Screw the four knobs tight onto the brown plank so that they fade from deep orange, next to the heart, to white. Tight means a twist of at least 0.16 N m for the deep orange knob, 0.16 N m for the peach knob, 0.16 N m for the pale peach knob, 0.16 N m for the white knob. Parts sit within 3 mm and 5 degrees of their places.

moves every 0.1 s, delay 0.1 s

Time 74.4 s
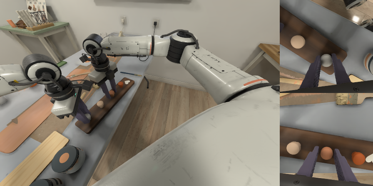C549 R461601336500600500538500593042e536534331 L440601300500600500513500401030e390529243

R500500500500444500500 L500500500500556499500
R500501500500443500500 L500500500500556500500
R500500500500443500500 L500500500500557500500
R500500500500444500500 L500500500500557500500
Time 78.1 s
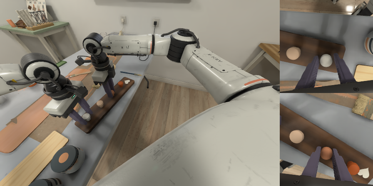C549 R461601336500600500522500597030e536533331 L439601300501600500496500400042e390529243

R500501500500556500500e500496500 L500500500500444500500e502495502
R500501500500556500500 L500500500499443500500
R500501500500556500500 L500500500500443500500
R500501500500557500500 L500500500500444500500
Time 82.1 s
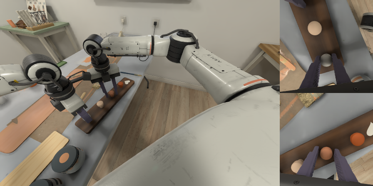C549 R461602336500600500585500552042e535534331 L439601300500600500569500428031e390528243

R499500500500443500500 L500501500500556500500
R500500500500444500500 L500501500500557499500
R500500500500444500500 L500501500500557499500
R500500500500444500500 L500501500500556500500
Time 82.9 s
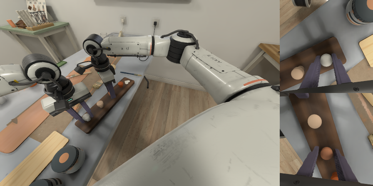C549 R460601336500600500437500578042e536534331 L439601300500600500420500440031e390530243

R500500500500444500500e500497500 L501501500500557500500
R500500500500444499500 L501501500500553500500
R500500500500444499500 L500501500500533499500
R500500500500444500500
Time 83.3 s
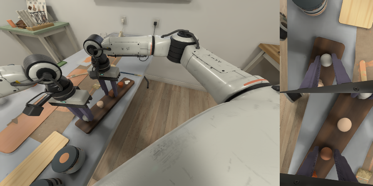C549 R460602336500600500400500505042e536534331 L439602300500600500402500519031e390531243

R500500500500444500500
R500500501500447499500 L500501500500500500500
R500500500500467499500
R500500500500489500500
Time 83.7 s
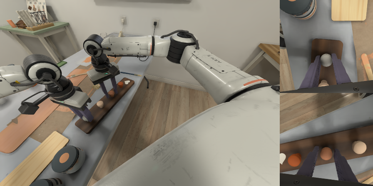C549 R460602336500600500429500429042e536535331 L439602300500600500404500529031e390532243

hold
hold
R500500500500500500460 L500501500500500500512
R500500500500500500460
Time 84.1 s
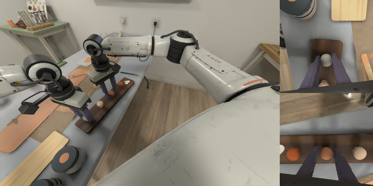C549 R460602336500600500437500423042e536535331 L439602300500600500404500529031e390532243

R500500500500500500460
R500500500500500500468
R500500500500504500500
R500500500500524500500
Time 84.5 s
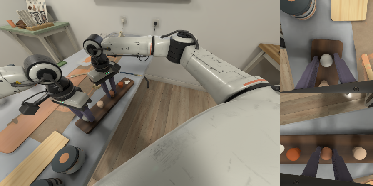C549 R461602336500600500436500423030e536535331 L439602300500600500404500529043e390532243

R499500500500545500500
R499500500500554500500
R499501500500556500500 L500499500500496500500
R500501500500556500500 L500499500500476500500
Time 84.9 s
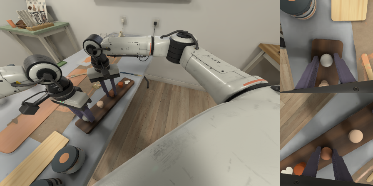C549 R460602336500600500402500478030e535535331 L439602300500600500404500529043e390532243

R500501500500556501500 L500500500500455500500
R500501500500556500500 L500501500500446500500e499496498
R500501500500556500500e501498500 L500500500500444500500
R500501500500556501500 L500500500500443500500
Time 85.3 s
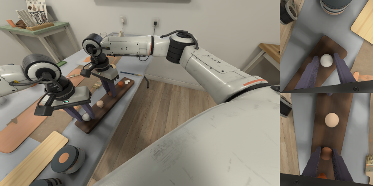C549 R460601336500600500419500559030e535534331 L439601300500600500407500464043e390530243

R500501500500557500500 L500500501500443500500
R499501500500557500500 L500501500500444500500
R500501500501556500500 L500500500500444500500
R500501500501556500500 L500500500500444500500
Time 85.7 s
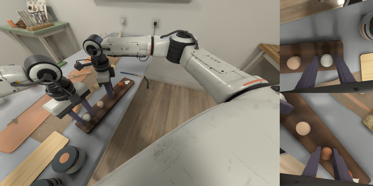C549 R460602336500600500491500600030e535535331 L439602300500600500466500406043e390530243

R500501500500556500500 L500500500500444499500
R500501500500556500500e501497500 L500500500500444500500e499499498
R500501500501556500500 L500500500500444500500
R500501500500556500500 L500500500500444500500
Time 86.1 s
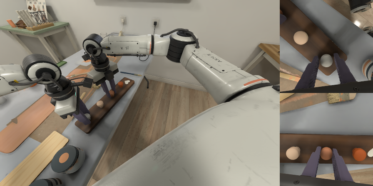C549 R460601336500600500568500573030e535533331 L439601300500600500548500412043e390528243

R500501500500556500500 L500500500500444500500
R500501500501557500500 L500500500500444500500e501494501
R500501500500557500500 L500500500500444500500
R500501500500556500500 L500500500500444500500
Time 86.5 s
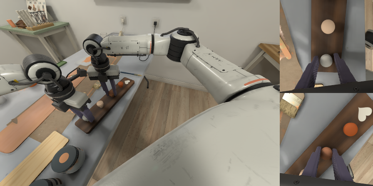C549 R460602336500600500600500496030e535533331 L439602300500600500597500478043e390528243

R500501500500556500500 L500501500500444500500
R500501500500556500500 L500500500500443500500
R500501500500552500500 L500500500500443500500
R500501500500533500500 L500500500500444500500e501494500
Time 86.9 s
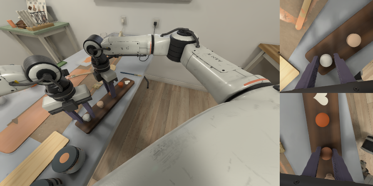C549 R460602336500600500564500423030e535533331 L439602300500600500581500559043e390527243

L500500500500444500500
L500500500499444500500
R499501500500500500500 L500500500499448500500
L500500500500467500500
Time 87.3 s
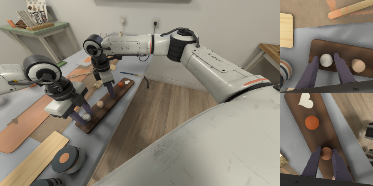C549 R461602336500600500548500412030e535533331 L439602300500600500510500599043e391525243

L500500500
hold
hold
R500501500500499500512 L500500500500500500460
L500500500500500500460
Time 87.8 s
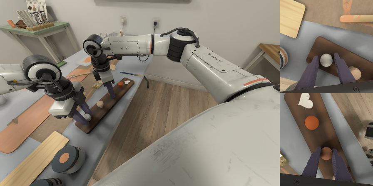C549 R460602336500600500548500412030e535533331 L439602300500600500491500600043e391525243

L500500500500500500460
hold
L500500500500500500490
L500500500500500500490
L500500500500513500490
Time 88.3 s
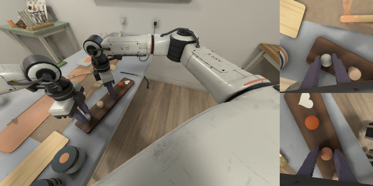C549 R461602336500600500548500412042e535533331 L439602300500600500491500600031e391525243

L500500500500535500500
L500500500500551500500
L500500500500556500500e500501500
R500500500500488500500 L499500500500556500500
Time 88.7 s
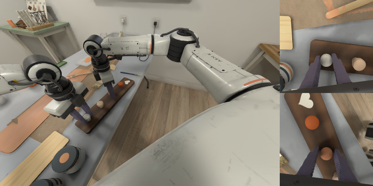C549 R461602336500600500548500412042e535533331 L439602300500600500535500594031e391526243

R500500500500465500500 L499500500500556500500
R500500500500449500500 L499500500500556500500
R500500500500445500500 L500500500500556500500
R500500500500444500500 L500500500500556500500
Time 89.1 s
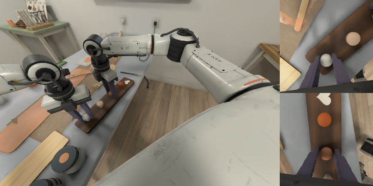C549 R460602336500600500582500442042e535533331 L439602300500600500594500535031e390527243

R500500500500444500500 L500500500500557499500
R500500500500444500500 L499500500500557499500e500500500
R500500500500443500500 L499500500500556500500
R500500500500443500500 L500500500500556499500
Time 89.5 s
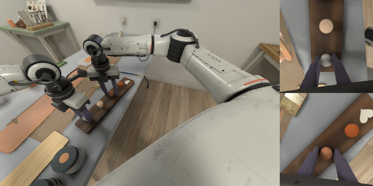C549 R460602336500600500597500523042e535534331 L439602300500600500588500453031e390528243

R500500500500444500500 L500500500500556499500
R500500500500444500500 L500500500500556499500
R500500500500444500500 L500500500500556500500
R500500500500444500500 L500500500500556500500
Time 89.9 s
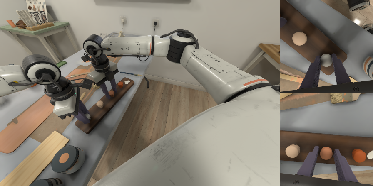C549 R460602336500600500547500588042e535534331 L439602300500600500523500403031e390529243

R500500500500444500500 L500500500500557500500
R500500500500444500500 L500500500500557500500e501499501
R500500500500444500500 L501500501500556500500
R500500500500444500500 L501500501500556500500
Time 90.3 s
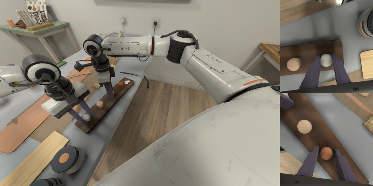C549 R460602336500600500465500594042e536534331 L439602300500600500442500418031e390530243

R500500500500444500500 L501500500500556500500
R500500500500444499500 L501500500500556500500
R500500500500444499500 L500500500500557500500
R500500500500444500500 L500500500500544500500
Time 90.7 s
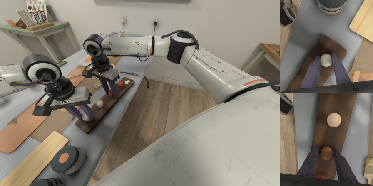C549 R460602336500600500407500536042e536535331 L439602300500600500401500489031e390531243

R500500500500444500500 L500500500500521500500
R500500500500443500500
R500500500500443500500
R500500500500457500500
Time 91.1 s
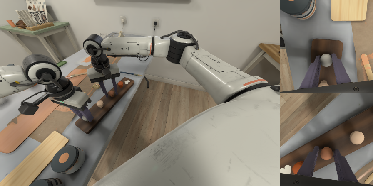C549 R460602336500600500412500453042e536535331 L439602300500600500404500529031e390532243

R500500500500479500500
hold
R500500500
hold
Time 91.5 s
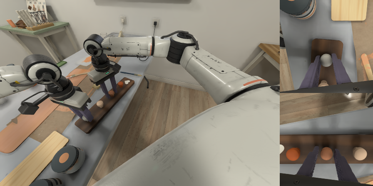C549 R460602336500600500437500422042e536535331 L439602300500600500404500529031e390532243

R500500500500501500460 L500500500500500500512
R500500500500500500460
R500500500500500500460
hold
R500500500500500500466
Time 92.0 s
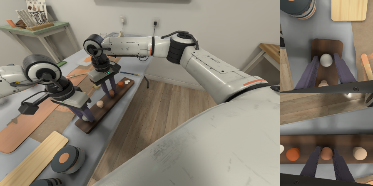C549 R460602336500600500437500423030e536535331 L439602300500600500404500529043e390532243

hold
R500500500500513500500e500497500
R500500500500535500500
R499500500500551500500
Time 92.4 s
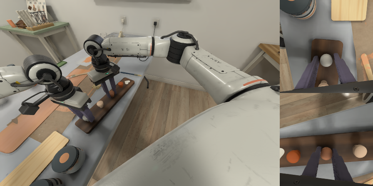C549 R460602336500600500426500433030e536535331 L439602300500600500404500529043e390532243

R499500500500556500500
R500500500500556500500 L500500500500487500500
R500500499500556500500 L500500500500465500500
R500500500500556500500 L500500500500450500500
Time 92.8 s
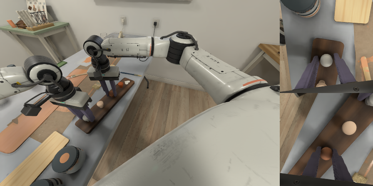C549 R460603336500600500400500510030e535535331 L439602300500600500401500514043e390532243

R500500500500556500500 L500500500500444500500e500495499
R500500500500556500500e501497500 L500500500500443500500
R500500500500556501500 L500500500500444500500
R500500500500557501500 L500500500500444499500
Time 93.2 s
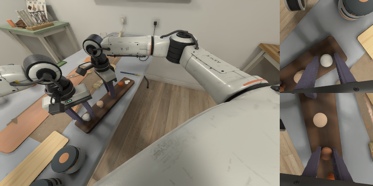C549 R460603336500600500441500581030e535535331 L439602300500600500423500436043e390530243

R500500500500557500500 L500501499500444499500
R500500500500556500500 L500500500500444500500
R500500500500556500500 L500500500500444500500
R500500500500556500500 L500500500500444500500
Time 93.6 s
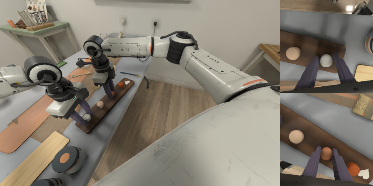C549 R460603336500600500522500598030e535535331 L439603300500600500497500400043e390530243

R500500500500556500500 L500499500500444500500
R500500500500556500500e500496500 L500500500500444500500e500499499
R500500500501557500500 L500500500500444500500
R500500500501557500500 L500500500500443500500
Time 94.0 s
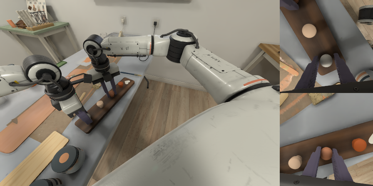C549 R460601336500600500588500548030e535533331 L439601300500600500573500431043e390528243

R500500500500556500500 L500499500500443500500
R500500500500556500500 L500500500500444500500e501495501
R500500500500556500500 L500500500500444500500
R500500500500556500500 L500500500500444500500
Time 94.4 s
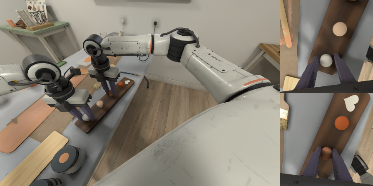C549 R460602336500600500594500466030e535533331 L439602300500600500600500510043e390528243

R500500500500556500500 L500500499500444500500
R500500500500544500500 L500500500500444500500e501494500
R500500500500522500500 L500500500500444500500
L500500500499444500500
